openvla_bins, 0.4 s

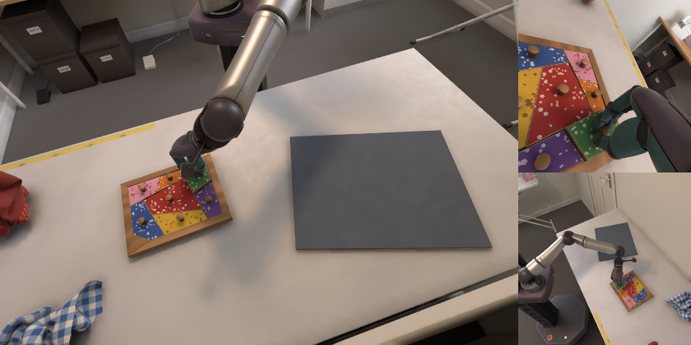R -161 -3 710, 8 54 84, -92 -29 27, 5, tips 15 35 125, 24 53 126, 7 57 125, -10 42 56, -22 42 51. Camera 614, -9 -55 -83

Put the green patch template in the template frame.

128 131 132 128 128 128 0 128 128 128 128 128 128 128 128 128 128 128 128 128 128 128
